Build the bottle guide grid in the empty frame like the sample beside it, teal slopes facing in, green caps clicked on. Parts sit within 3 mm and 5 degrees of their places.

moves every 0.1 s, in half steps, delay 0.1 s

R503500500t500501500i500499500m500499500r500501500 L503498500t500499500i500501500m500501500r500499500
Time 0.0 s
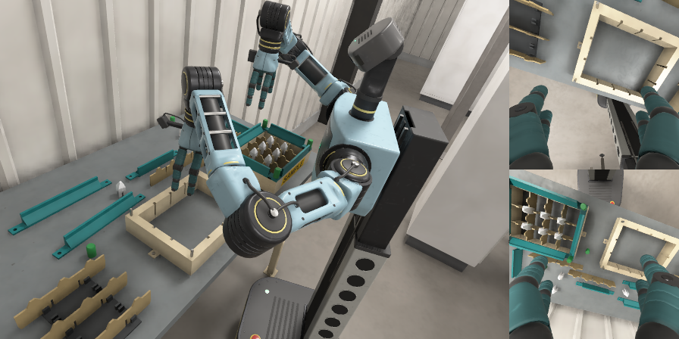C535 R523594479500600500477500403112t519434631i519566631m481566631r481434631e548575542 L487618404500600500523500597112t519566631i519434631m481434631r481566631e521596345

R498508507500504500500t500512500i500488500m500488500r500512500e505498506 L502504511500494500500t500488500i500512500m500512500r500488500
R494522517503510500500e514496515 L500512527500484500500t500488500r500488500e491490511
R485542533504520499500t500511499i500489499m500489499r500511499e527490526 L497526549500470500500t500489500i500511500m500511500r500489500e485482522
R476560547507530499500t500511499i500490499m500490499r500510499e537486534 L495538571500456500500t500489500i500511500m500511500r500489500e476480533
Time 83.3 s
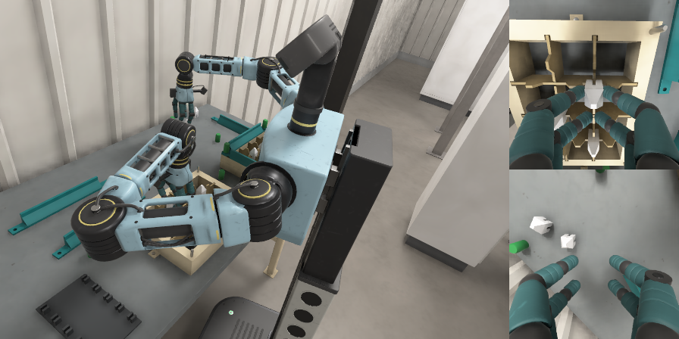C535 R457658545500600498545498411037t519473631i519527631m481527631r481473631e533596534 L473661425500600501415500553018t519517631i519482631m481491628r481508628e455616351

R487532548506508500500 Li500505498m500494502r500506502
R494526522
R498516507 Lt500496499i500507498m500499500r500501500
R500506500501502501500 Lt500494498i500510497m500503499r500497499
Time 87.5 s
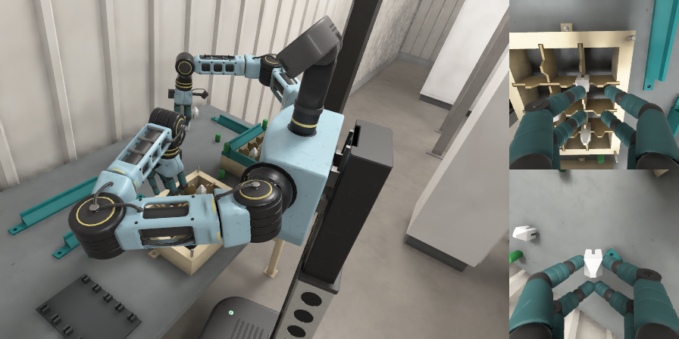C535 R459655529499600501523501403018t519482631i519516631m481507628r481493628e536593535 L465653426502600503418500557023t519521631i519481631m481482631r481517631e455613350

R528500365496526498500i500493498m500504501r500496501 L376482517497520503500i500499500
R529498367497526500500t500504499e485488492 L375492518497520503500
R529498367497526500500e475484488 L373498517498520504500
R529498367497526500500t500505498i500492497m500499500r500501500e464484482 L376500517498520504500
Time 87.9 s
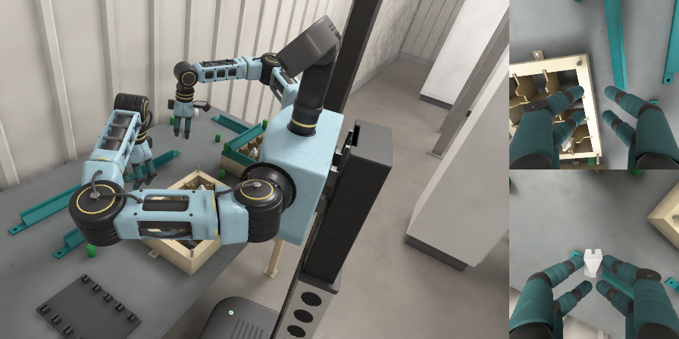C535 R464655507499600501507501400019t519481631i519517631m481510629r481489629e535592535 L443650429502600501425501566025t519520631i519480631m481480631r481519631e454610354

R529500364496526498500t500506498i500490496m500498499r500502499e458488479 L385500514500518506500
R529500364499526499500m500497499r500503499e450488473 L400500513500516506500
R528500365499526499500t500507498i500489496m500497499r500503499e445484467 L425502510500512506500
R528500365497526500500m500497499r500503499 L447500505500508506500
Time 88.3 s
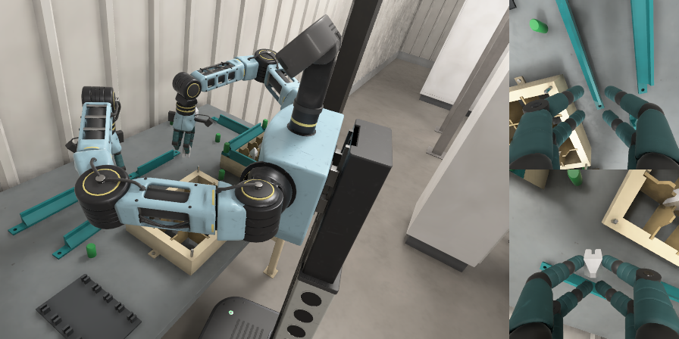C535 R469655484499600501491501400018t519482631i519516631m481509628r481491628e529589532 L424650432502600500432501574025t519520631i519480631m481480631r481519631e454607362

R529500367497526500500 L472500502
R530500365497526500500t500506498m500499500r500501500 L489500500500502503500
R530500365497526500500i500490497m500501500r500499500
R529498364497526500500i500491497e429486427
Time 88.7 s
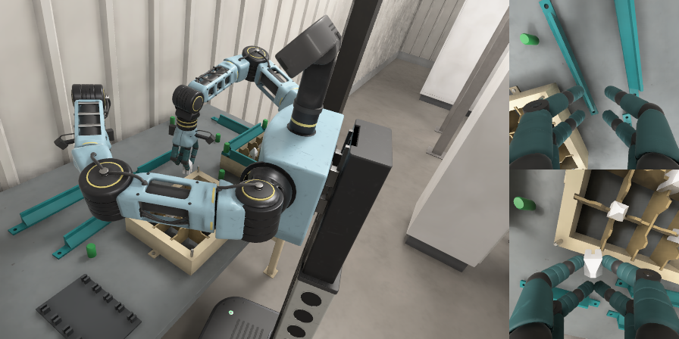C535 R473655461499600501476501403018t519482631i519516631m481507628r481492628e518586523 L418650433501600500435501576025t519520631i519480631m481480631r481519631e454606365

R528500365497526500500t500505498e431484417 L501500499501500501500
R528500365497526500500t500505499r500499501e434486408
R529502367497526500500t500506498i500490496r500501500e439492402
R529504369497526500500t500507498i500488495m500498499r500503499e446498398
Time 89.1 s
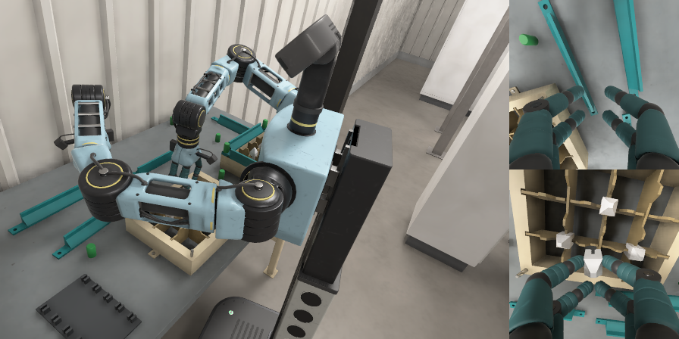C535 R478655438499600501461501408019t519482631i519516631m481508628r481491628e506583509 L418650432500600500435500576025t519520631i519480631m481480631r481519631e454606365

R527514382497524500500i500488496e454504401
R522522400497520500500i500489496r500501500
R518530431497514500500m500499500
R511530459
